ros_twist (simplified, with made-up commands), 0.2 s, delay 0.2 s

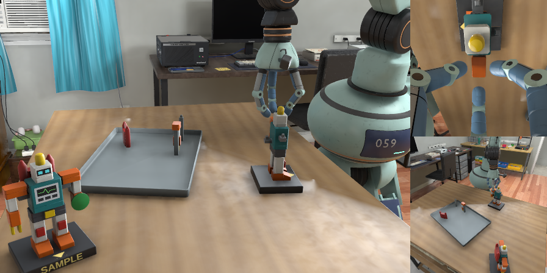R 190 -382 159, 7 3 -100, -59 -81 -6, 33, tips 0 -24 147, 21 12 147, -21 13 147. Base. Camera 1053 -667 423, -93 14 -35, 14 99 1

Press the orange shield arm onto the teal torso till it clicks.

twist: {linear: {x: 0.026, y: -0.004, z: -0.006}, angular: {x: -0.09, y: 0.23, z: 0.09}}
gripper: {position: 0.005}
thumb: {thumb_x: 0.000, thumb_y: 0.028, thumb_z: -0.024}
index: {index_x: -0.038, index_y: -0.025, index_z: -0.032}
middle: {middle_x: 0.039, middle_y: -0.022, middle_z: -0.032}
cmd_vel: {linear: {x: 0.000, y: 0.000}, angular: {z: 0.00}}
